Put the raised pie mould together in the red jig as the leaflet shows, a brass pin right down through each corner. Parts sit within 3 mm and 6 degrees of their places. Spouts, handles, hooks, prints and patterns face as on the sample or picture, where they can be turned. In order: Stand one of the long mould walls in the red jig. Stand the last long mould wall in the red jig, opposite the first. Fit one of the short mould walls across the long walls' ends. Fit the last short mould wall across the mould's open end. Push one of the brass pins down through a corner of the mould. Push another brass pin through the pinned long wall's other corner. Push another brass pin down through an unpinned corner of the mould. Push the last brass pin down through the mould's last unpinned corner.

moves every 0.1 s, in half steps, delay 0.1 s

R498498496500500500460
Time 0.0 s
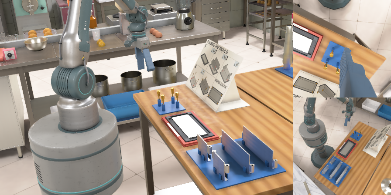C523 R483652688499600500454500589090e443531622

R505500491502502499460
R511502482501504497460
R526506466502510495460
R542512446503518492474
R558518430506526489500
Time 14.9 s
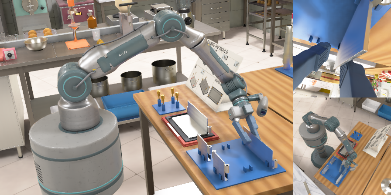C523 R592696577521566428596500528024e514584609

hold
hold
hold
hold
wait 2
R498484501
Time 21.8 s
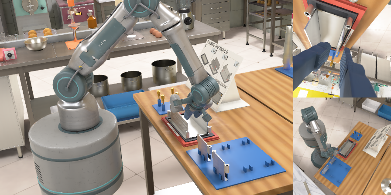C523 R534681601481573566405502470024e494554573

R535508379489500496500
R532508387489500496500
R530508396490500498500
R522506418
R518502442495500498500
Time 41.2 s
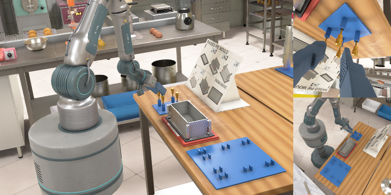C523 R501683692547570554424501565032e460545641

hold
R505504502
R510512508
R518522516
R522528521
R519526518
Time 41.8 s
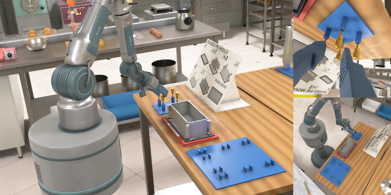C523 R506689696547570554424501565032e464550645

R514518511
R509508505
R506502499
hold
hold
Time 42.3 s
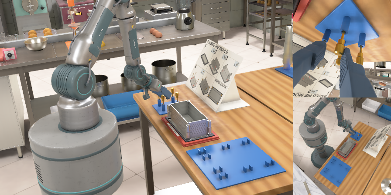C523 R508691697547570554424501565032e466553647

R499498498502500499468
hold
hold
hold
hold
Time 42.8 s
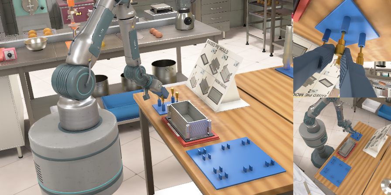C523 R508691697547570554424501565015e466553647

hold
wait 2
R498482496
R498464496
R500438496
R505420491500502500500
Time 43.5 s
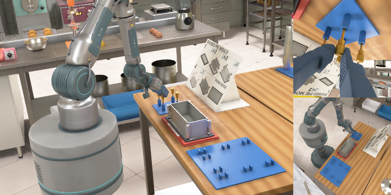C523 R507687697547570554424501565015e463548643

R518418468500508500500
R536428444500514500500
R551444422500518500500
R558458410500522500500
R563472401502524499500
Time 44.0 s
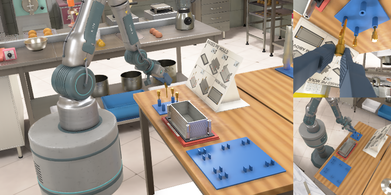C523 R516669685552570549431500572015e457536624

R568480397502528499500
R572486391499530498500
R573490388499532498500
R572492387499532498500
R573492384499532498500
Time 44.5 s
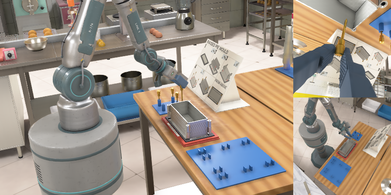C523 R534665657563569536451499587015e461534612

R572494387499532498500
R571496389502528499500
R565502401500524500500
R555510412499518498500
R538518439499514498500
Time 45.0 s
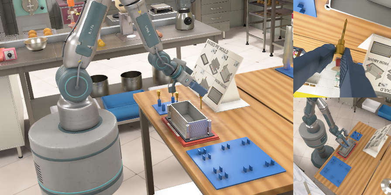C523 R554665627570569520474499597015e469535603

R522522462499510498500
R510518482
R502510495
R497504499
hold
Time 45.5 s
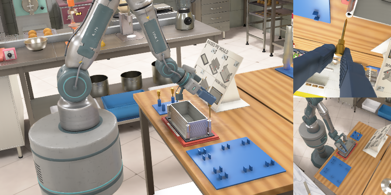C523 R557670622571569516478499598015e474538602

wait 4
R496498502
hold
hold
hold
R497504503502502499500
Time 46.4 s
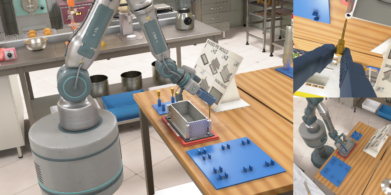C523 R557670622571569516478499598015e474538602

R497514503503502497500
R496524502
R498528501
R498530501
R498530501
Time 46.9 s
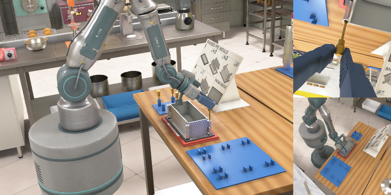C523 R557676623572568516479499598015e481543604

R497532499
R497530499
R496528500
R496524500
R497516499
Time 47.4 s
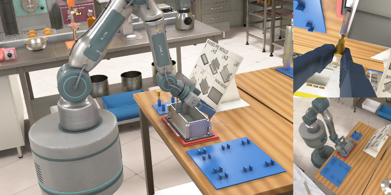C523 R557685623572567516479499598015e489549606

R498510501
hold
hold
hold
R497500499500500500517
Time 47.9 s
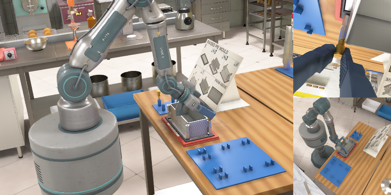C523 R557686623572567516479499598015e490550607

hold
hold
hold
R496494502
R496486506
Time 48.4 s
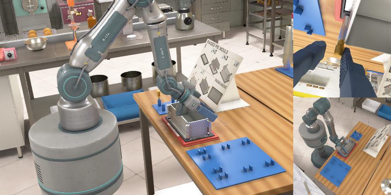C523 R557686623572567516479499598032e490550607

R495474509
R492452512
R485438520500498500500
R466450546500492500500
R449476571500484500500
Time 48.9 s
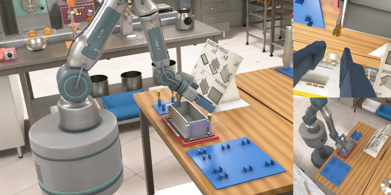C523 R554675628572567518477498597032e479542607

R436494588498480501500
R434496593500478500500
R429498596500474500500
R427500596500472500500
R424500600500470500500
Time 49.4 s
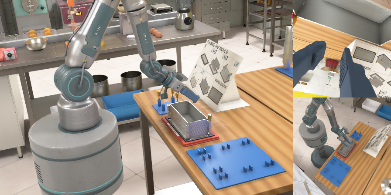C523 R536675652566568531457500590032e471540618

R425500602501468502500
R425502602501466502500
R425502602500466500500
R426504599500468500500
R429506596500470500500
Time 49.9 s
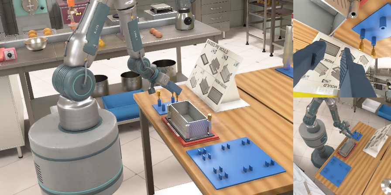C523 R517676679555568548434501575032e463541630

R431508590501472502500
R434510587501476502500
R439512580500480500500
R446514570500482500500
R460516553500486500500
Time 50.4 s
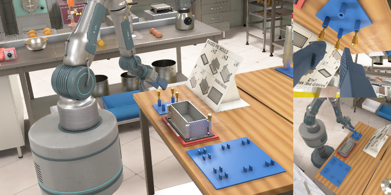C523 R500680701545569557420501561032e457544641

R474516534501492502500
R485514516501496502500
R494508505
R497504499
hold
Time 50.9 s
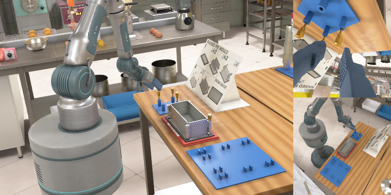C523 R496683707542569559418501557032e456547646

hold
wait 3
R502496495
hold
hold
hold
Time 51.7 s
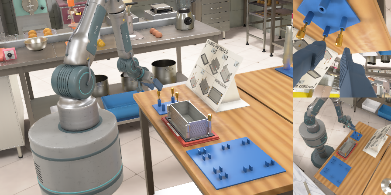C523 R497683706542569559418501557032e457547646

R503504503
R509512509
R515524518
R519528522
R518524520
R513516514
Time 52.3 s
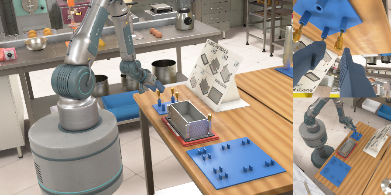C523 R501689711542569559418501557032e461553651

R509508505
R506504499
hold
hold
hold
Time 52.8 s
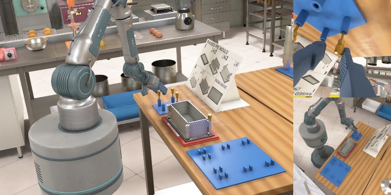C523 R502691712542569559418501557032e462555652

R498496496502500499468
hold
hold
R499498498
hold
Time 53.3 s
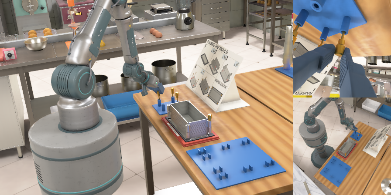C523 R502691712542569559418501557015e462555653

hold
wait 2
R499484498
R499468498
R500442496
R507426490500502500500
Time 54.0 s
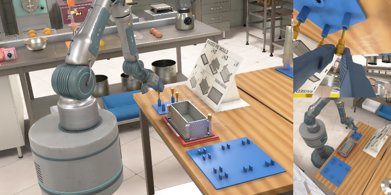C523 R502685712542569559418501557015e460550648

R528428470500508500500
R553442448500514500500
R574456430502520499500
R583466421502524499500
R585474416502528499500
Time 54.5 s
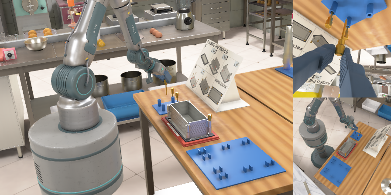C523 R519671697550569553428499569015e460541633

R584478414501528497500
R578484421501524497500
R568490432501520497500
R551496448502514499500
R535500465500508500500
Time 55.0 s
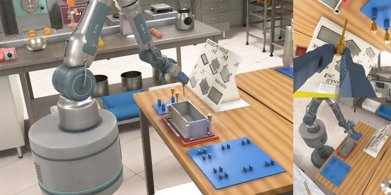C523 R536668681559568545440499580015e465540625

R519502478
R508504490499502498500
hold
hold
hold
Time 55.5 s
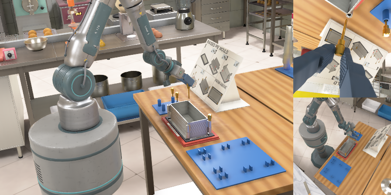C523 R539669678560567543442500581015e467540624

hold
hold
hold
R497498499
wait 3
R497506497502502499500
R497514497504502500500
R497524499
R499528498
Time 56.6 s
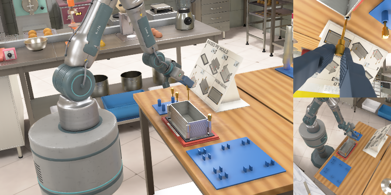C523 R538673678560567544443498582015e470542626

R497530499
R497530499
R497530499
R499530498
R499526498
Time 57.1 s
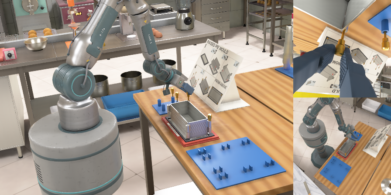C523 R538682678560567544443498582015e476548631

R498524496
R498516496
R497510499
R497502499
hold
